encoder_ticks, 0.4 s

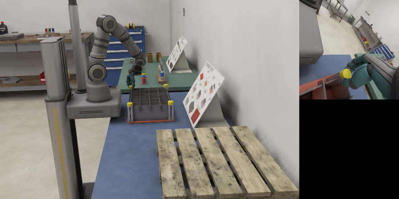R joints -13 10 20 134 47 48 -126, 240 236 890, 1 -1 -100, -54 84 -1, 22, tips 12 22 104, 20 57 105, 4 56 104. Torso joints 531. Base. Camera 287 -1682 1444, 3 95 -32, 100 -5 -3
1904,2157,2275,3568,2581,2598,615,22,12,22,104,20,57,105,4,56,104,531,0,0,2048

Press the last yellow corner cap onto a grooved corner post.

1904,2156,2275,3567,2579,2598,617,36,12,13,105,20,65,105,5,65,105,532,0,0,2048
